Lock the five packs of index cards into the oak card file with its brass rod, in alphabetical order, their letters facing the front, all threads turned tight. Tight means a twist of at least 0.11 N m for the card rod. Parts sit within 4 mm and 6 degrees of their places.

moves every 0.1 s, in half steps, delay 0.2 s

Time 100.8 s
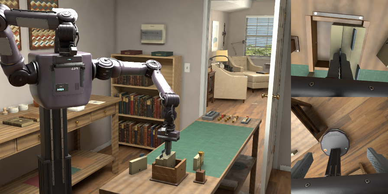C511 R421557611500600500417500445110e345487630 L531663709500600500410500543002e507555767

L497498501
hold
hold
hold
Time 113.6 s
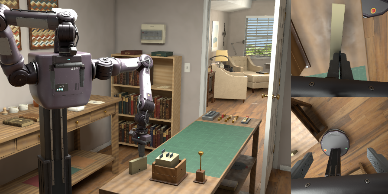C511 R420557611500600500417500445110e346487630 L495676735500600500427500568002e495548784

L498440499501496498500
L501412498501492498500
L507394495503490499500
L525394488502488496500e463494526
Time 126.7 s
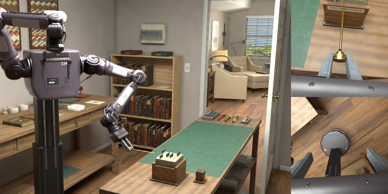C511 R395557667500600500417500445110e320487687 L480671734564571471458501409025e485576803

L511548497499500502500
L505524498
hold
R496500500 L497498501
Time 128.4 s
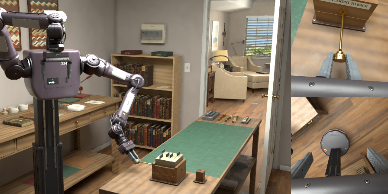C511 R395557667500600500417500445110e320487687 L492683727559570459459482411025e483579807

L547494473421500537500
L545492472422500535500
L542492473425500534500e473570467
L535492478434500530500
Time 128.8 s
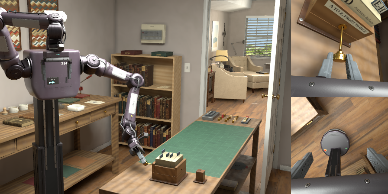C511 R395556668500600500417500445110e320487687 L504682721542550424472428437025e480583809

L528490479445502525500e445588468
L520494488464500517500e447572476
L512496495479498509500e461548479
L509496496489498503500e477526488
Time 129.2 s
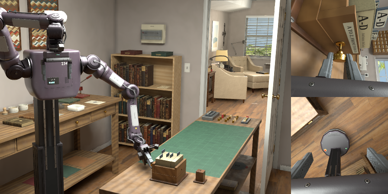C511 R395557667500600500417500445110e320487687 L512681716533519408491403477025e470600803

L506498497501500498500e498504499
L504500497525500488500e531460522
L502500496546498477500
L504502497565498469500
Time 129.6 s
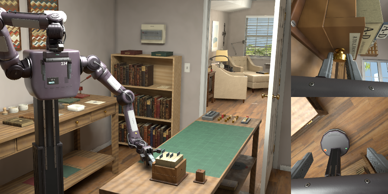C511 R395557668500600500417500445110e320487687 L514681716534516407492402480025e470600804

L503502499576500464500
L502504501583500461500
L504504502589500458500
L503504504595500456500
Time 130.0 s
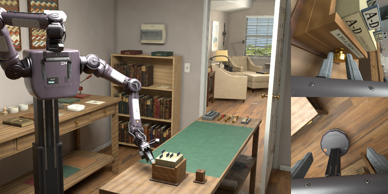C511 R395556668500600500417500445110e321487687 L514682716543550425471429436025e481582809

L503504504597500455500
L504502505597502455500e499536410
L504500505597502455500
L504498505597502455500
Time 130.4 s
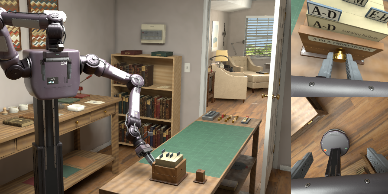C511 R395557668500600500417500445110e321487687 L514682717565570472459501409025e483584797

L504496505594502458500
L504496505587502461500
L505496503582502463500
L504496502575502468500
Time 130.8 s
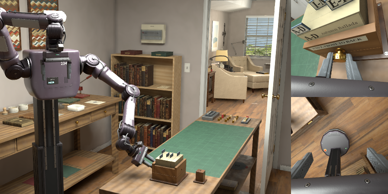C511 R395557667500600500417500445110e320487687 L515682718586548517472572437025e471598773

L504496502563502473500
L503496499538502484500
L503496499514502496500
hold
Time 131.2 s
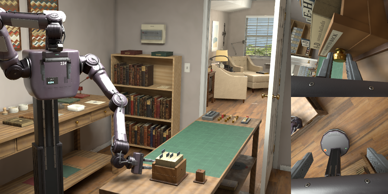C511 R394557667500600500417500445110e320487687 L515681719594512533494598481025e455605754

hold
L503498499502502501510
L503498499502502501509
hold
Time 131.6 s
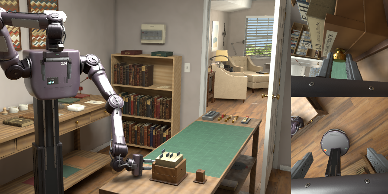C511 R395557668500600500417500445110e320487687 L515681719594511533494598483025e454605754

hold
hold
hold
L497496505497500501500
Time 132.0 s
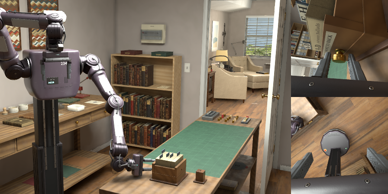C511 R395557667500600500417500445110e320487687 L516681718594511533494598483034e455605754

L492498507479498514500
L490502506455496528500
L496502503436496534500
L498502499425498537500
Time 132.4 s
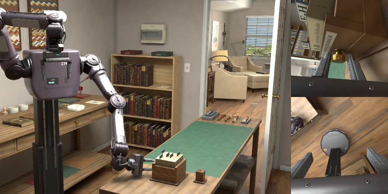C511 R395557667500600500417500445110e320487687 L515681718592522532487595472034e464602763

L499500497417500539500e569450604
L497500496411500542500
L496502495407500545500
L493502496404500546500
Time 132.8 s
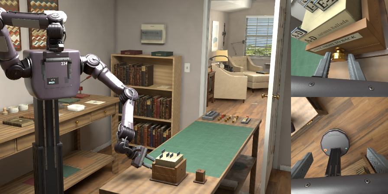C511 R395557668500600500417500445110e320487687 L515682718580560507464556425034e479592786

L491500495402500547500
L492496493400502546500
L495492493403502545500e490492547
L496492495406502542500e483522518
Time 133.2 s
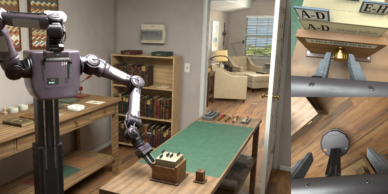C511 R395557668500600500417500445110e320487687 L514683717555572457459478411034e482580808

L498492495413500539500
L495494497418502537500
L494492499425502532500
L493492501437502527467
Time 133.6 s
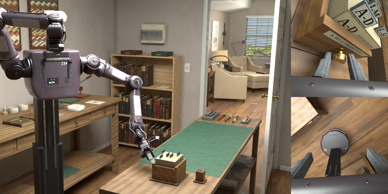C511 R395557668500600500417500445110e320487687 L514681715536541416477417449034e476590809

L493496505464500517500
L493500505488500505500
hold
hold
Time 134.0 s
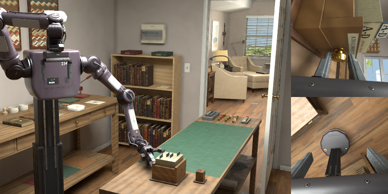C511 R395557667500600500417500445110e320487687 L513681716530513406493402484032e466604804

hold
L498496499501500498500
L499498497520498488500
L501500498545498477500
